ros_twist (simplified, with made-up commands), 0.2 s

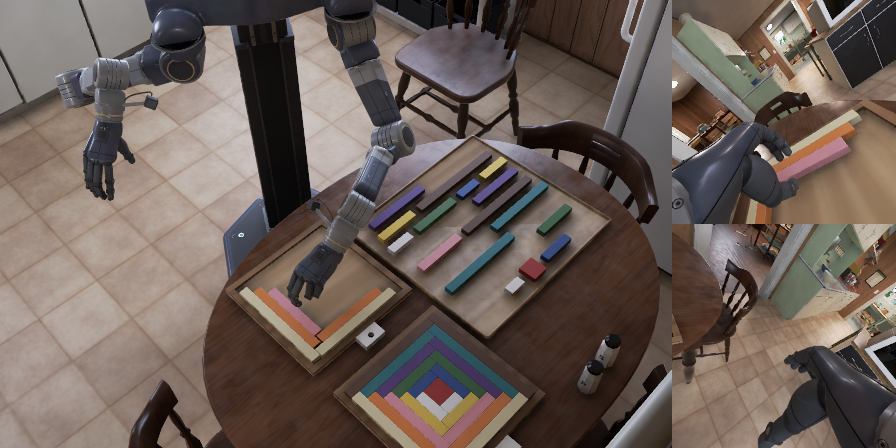R 332 -401 263, 0 0 -100, 88 -48 0, 96, tips 15 -12 123, 21 106 124, 4 106 125, -13 107 122, -28 104 102. L 623 -37 67, 20 -27 -94, -55 76 -33, 32, tips 15 -24 124, 24 -70 126, 7 -71 125, -10 -40 66, -21 -39 60. Base. Camera 1575 -97 1434, -64 10 -76, 21 98 -5

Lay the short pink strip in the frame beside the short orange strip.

right_twist: {linear: {x: 0.000, y: 0.000, z: 0.000}, angular: {x: 0.00, y: 0.00, z: 0.00}}
right_gripper: {position: 0.096}
right_thumb: {thumb_x: 0.000, thumb_y: 0.000, thumb_z: 0.000}
right_index: {index_x: 0.000, index_y: 0.000, index_z: 0.000}
right_middle: {middle_x: 0.000, middle_y: 0.000, middle_z: 0.000}
right_ring: {ring_x: 0.000, ring_y: 0.000, ring_z: 0.000}
right_little: {little_x: 0.000, little_y: 0.000, little_z: 0.000}
left_twist: {linear: {x: -0.037, y: 0.164, z: 0.017}, angular: {x: 0.02, y: 0.16, z: 0.70}}
left_gripper: {position: 0.032}
left_thumb: {thumb_x: 0.000, thumb_y: 0.000, thumb_z: 0.000}
left_index: {index_x: 0.000, index_y: 0.000, index_z: 0.000}
left_middle: {middle_x: 0.000, middle_y: 0.000, middle_z: 0.000}
left_ring: {ring_x: 0.000, ring_y: 0.000, ring_z: 0.000}
left_little: {little_x: 0.000, little_y: 0.000, little_z: 0.000}
cmd_vel: {linear: {x: 0.000, y: 0.000}, angular: {z: 0.00}}
